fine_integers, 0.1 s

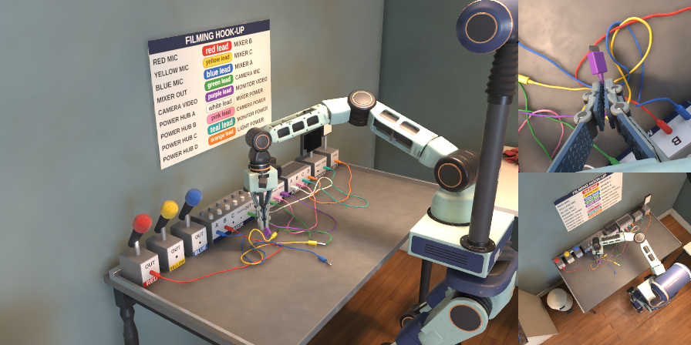R 543 272 98, -7 4 -100, 53 85 0, 2. Base. Camera -370 1453 899, 57 -73 -39, -79 -61 -3
54276,27177,9799,-8398,-29439,-367,231,0,0,0

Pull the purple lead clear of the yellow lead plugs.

53514,27350,10000,-8160,-29688,-978,0,-12,-2,2
